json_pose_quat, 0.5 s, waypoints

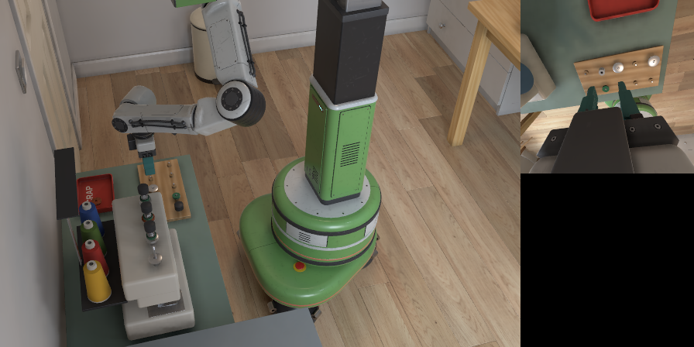R 560 91 870, 0 0 -100, -8 -100 0, 40. Base. Camera 709 1486 2128, -24 -69 -69, -94 33 0
{"arm": {"position": [0.560, 0.091, 0.870], "rotation": [0.000, -0.999, 0.041, 0.002], "gripper": 0.040}, "base": [0.000, 0.000, 0.000]}

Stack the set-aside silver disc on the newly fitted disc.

{"arm": {"position": [0.555, 0.058, 0.782], "rotation": [0.001, -0.999, 0.041, 0.000]}}
